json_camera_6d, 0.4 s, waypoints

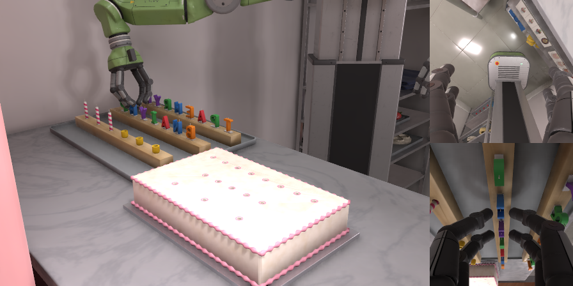R -220 -117 1236, 24 97 10, 75 -25 61, 22, tips 18 -19 147, 18 19 147, -18 19 147, -18 -19 147. L 506 -111 932, 1 93 36, -100 0 5, 126, tips 18 74 147, 18 -74 147, -18 -74 147, -18 74 147. Base. Camera 414, -1 -93 -36
{"right": {"position": [-0.220, -0.117, 1.236], "rotation": [-0.613, 0.075, 0.787, 0.752, -0.249, 0.610], "gripper": 0.022, "thumb": [0.018, -0.019, 0.147], "index": [0.018, 0.019, 0.147], "middle": [-0.018, 0.019, 0.147], "ring": [-0.018, -0.019, 0.147]}, "left": {"position": [0.506, -0.111, 0.932], "rotation": [-0.044, 0.362, -0.931, -0.999, -0.002, 0.047], "gripper": 0.126, "thumb": [0.018, 0.074, 0.147], "index": [0.018, -0.074, 0.147], "middle": [-0.018, -0.074, 0.147], "ring": [-0.018, 0.074, 0.147]}, "base": [0.000, 0.000, 0.000]}

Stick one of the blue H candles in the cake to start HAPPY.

{"right": {"position": [-0.219, -0.104, 1.241], "rotation": [-0.613, 0.073, 0.786, 0.753, -0.247, 0.610], "gripper": 0.022, "thumb": [0.018, -0.019, 0.147], "index": [0.018, 0.019, 0.147], "middle": [-0.018, 0.019, 0.147], "ring": [-0.018, -0.019, 0.147]}, "left": {"position": [0.507, -0.111, 0.932], "rotation": [-0.045, 0.361, -0.931, -0.999, -0.004, 0.046], "gripper": 0.126, "thumb": [0.018, 0.074, 0.147], "index": [0.018, -0.074, 0.147], "middle": [-0.018, -0.074, 0.147], "ring": [-0.018, 0.074, 0.147]}, "base": [0.000, 0.000, 0.001]}
